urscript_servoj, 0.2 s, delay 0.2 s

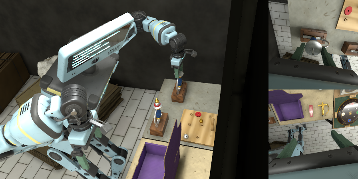R joints 46 128 16 104 138 -111 22, 288 -422 489, 0 0 -100, 0 -100 0, 110. L joints 137 68 -110 111 96 -86 30, 455 370 174, 0 1 -100, -21 -98 -1, 53. Torso joints 406. Base. Camera 634 -895 1187, -26 71 -65, 96 23 -13
servoj([0.7954, 2.2329, 0.2764, 1.8190, 2.4022, -1.9338, 0.3906]) # right
rq_move(0) # right
servoj([2.3922, 1.1882, -1.9280, 1.9447, 1.6809, -1.5080, 0.5195]) # left
rq_move(133) # left
set_torso([0.406])
set_base([0.000, 0.000, 0.0000])

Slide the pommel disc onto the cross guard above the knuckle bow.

servoj([0.7966, 2.2326, 0.2762, 1.8188, 2.4022, -1.9346, 0.3905]) # right
servoj([2.3896, 1.1887, -1.9297, 1.9457, 1.6797, -1.5048, 0.5200]) # left
rq_move(98) # left
